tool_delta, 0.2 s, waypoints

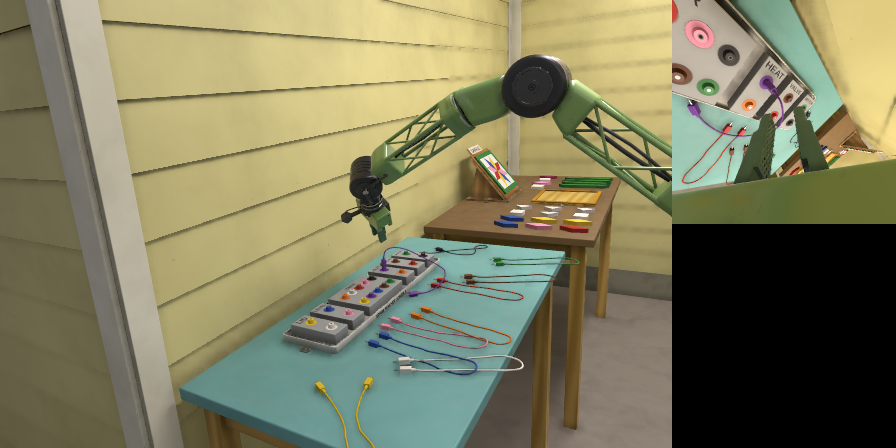R 95 427 1404, 14 84 52, -46 -41 79, 26. Base. Camera 1400, -2 26 97, 100 8 0

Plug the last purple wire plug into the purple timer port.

R490482494491513504500 B500500500
